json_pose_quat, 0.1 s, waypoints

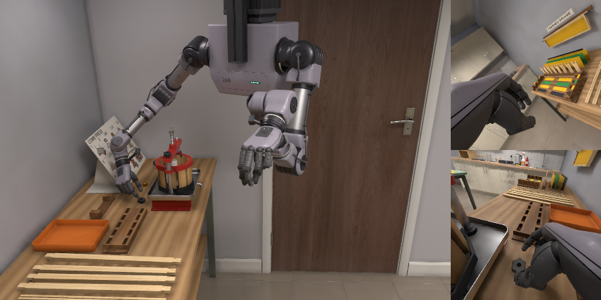R 231 -456 50, -27 38 -89, 89 45 -8, 28, tips 14 17 124, 23 76 126, 5 44 74, -11 40 66, -27 38 59. L 508 288 410, 29 6 -95, -96 1 -29, 22, tips 15 -28 124, 22 -66 126, 5 -65 125, -11 -40 66, -27 -37 60. Base. Camera 1242 718 815, -77 -53 -36, -56 83 -3
{"right": {"position": [0.231, -0.456, 0.050], "rotation": [0.220, -0.518, -0.822, -0.092], "gripper": 0.028, "thumb": [0.014, 0.017, 0.124], "index": [0.023, 0.076, 0.126], "middle": [0.005, 0.044, 0.074], "ring": [-0.011, 0.040, 0.066], "little": [-0.027, 0.038, 0.059]}, "left": {"position": [0.508, 0.288, 0.410], "rotation": [0.128, -0.700, 0.697, -0.083], "gripper": 0.022, "thumb": [0.015, -0.028, 0.124], "index": [0.022, -0.066, 0.126], "middle": [0.005, -0.065, 0.125], "ring": [-0.011, -0.040, 0.066], "little": [-0.027, -0.037, 0.060]}, "base": [0.000, 0.000, 0.000]}

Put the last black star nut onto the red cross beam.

{"right": {"position": [0.234, -0.460, 0.076], "rotation": [0.227, -0.517, -0.820, -0.095], "thumb": [0.015, 0.017, 0.124], "little": [-0.027, 0.038, 0.058]}, "left": {"rotation": [0.128, -0.698, 0.700, -0.085], "gripper": 0.023}, "base": [-0.001, 0.000, 0.000]}
